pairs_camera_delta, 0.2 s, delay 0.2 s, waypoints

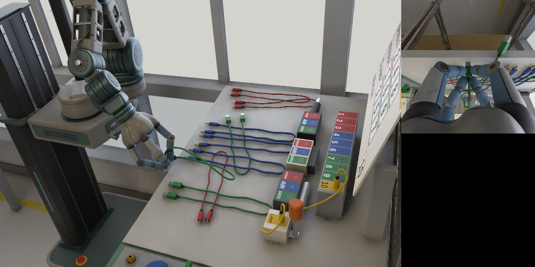R -99 76 1147, 60 75 29, 77 -64 7, 13, tips 0 -18 156, 20 0 157, 0 14 154, -13 0 154. Base. Camera 1634, -12 -80 -59

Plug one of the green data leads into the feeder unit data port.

position x=+23 y=-13 z=-23 rotation rx=-1.1 ry=+1.7 rz=-2.1 grip=-13 thumb thumb_x=+0 thumb_y=+18 thumb_z=-10 index index_x=-31 index_y=+0 index_z=-19 middle middle_x=+1 middle_y=-21 middle_z=-13 ring ring_x=+20 ring_y=+0 ring_z=-13 | base forward=+0 left=+0 turn_left=+0.0
